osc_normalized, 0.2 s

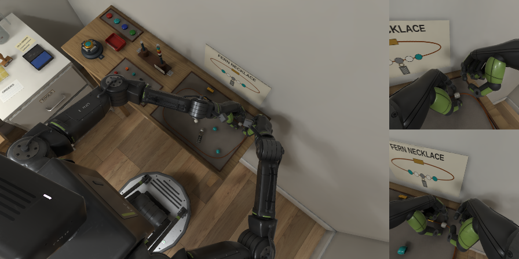R 595 -153 943, -6 48 -88, 100 0 -6, 6, tips 17 32 106, 18 62 108, 6 44 74, -10 40 66, -21 39 60. L 594 -121 920, 2 -61 -79, -100 3 -5, 15, tips 16 -25 125, 15 -68 125, 6 -44 68, -10 -41 63, -22 -41 56. Base. Camera 244 -186 1795, 23 20 -95, 65 -76 -1

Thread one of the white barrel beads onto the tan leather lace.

[0.000, 0.000, 0.000, 0.000, 0.000, 0.000, 0.86, 0.000, 0.000, 0.000, 0.000, 0.000, 0.000, 0.000, 0.000, 0.000, 0.000, 0.000, 0.000, 0.000, 0.000, 0.000, 0.000, 0.000, 0.000, 0.000, 0.000, 0.000, 0.68, 0.000, 0.000, 0.000, 0.000, 0.000, 0.000, 0.000, 0.000, 0.010, 0.001, 0.000, 0.007, -0.002, 0.001, 0.008, 0.000, 0.000, 0.000]
